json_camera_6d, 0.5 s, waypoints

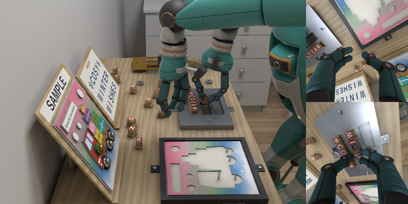R 161 -21 1067, -18 86 49, 93 31 -21, 14, tips 0 -15 146, 12 17 147, -12 14 146. L 49 15 903, 0 87 50, -58 41 -71, 21, tips 0 20 146, 12 -18 147, -12 -18 146. Base. Camera 1408, -1 -87 -49
{"right": {"position": [0.161, -0.021, 1.067], "rotation": [0.327, -0.414, 0.849, 0.928, 0.311, -0.206], "gripper": 0.014, "thumb": [0.000, -0.015, 0.146], "index": [0.012, 0.017, 0.147], "middle": [-0.012, 0.014, 0.146]}, "left": {"position": [0.049, 0.015, 0.903], "rotation": [0.814, 0.289, -0.503, -0.581, 0.405, -0.706], "gripper": 0.021, "thumb": [0.000, 0.020, 0.146], "index": [0.012, -0.018, 0.147], "middle": [-0.012, -0.018, 0.146]}, "base": [0.000, 0.000, 0.000]}

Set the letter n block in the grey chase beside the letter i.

{"right": {"position": [0.161, -0.022, 1.073], "rotation": [0.340, -0.401, 0.851, 0.924, 0.312, -0.222], "gripper": 0.013, "thumb": [0.000, -0.015, 0.145], "index": [0.012, 0.015, 0.146], "middle": [-0.012, 0.015, 0.146]}, "left": {"position": [0.050, 0.014, 0.904], "rotation": [0.814, 0.289, -0.503, -0.580, 0.405, -0.706], "gripper": 0.021, "thumb": [0.000, 0.020, 0.146], "index": [0.012, -0.018, 0.147], "middle": [-0.012, -0.019, 0.147]}, "base": [0.000, 0.000, 0.000]}
